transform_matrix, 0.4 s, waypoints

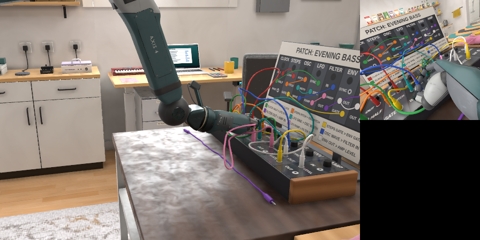R 726 -199 889, 84 31 -45, 35 -94 0, 0, tips 19 35 107, 22 55 107, 6 45 62. Camera -11 -821 1188, 61 75 -28, 77 -63 -1
matrix: 0.422 0.350 0.836 0.726 0.157 -0.937 0.313 -0.199 0.893 -0.001 -0.451 0.889; gripper: 0.000; thumb: 0.019 0.035 0.107; index: 0.022 0.055 0.107; middle: 0.006 0.045 0.062

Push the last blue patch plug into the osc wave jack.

matrix: 0.425 0.353 0.834 0.725 0.156 -0.936 0.316 -0.200 0.892 -0.004 -0.453 0.878; thumb: 0.019 0.046 0.101; index: 0.021 0.045 0.101; middle: 0.006 0.044 0.063
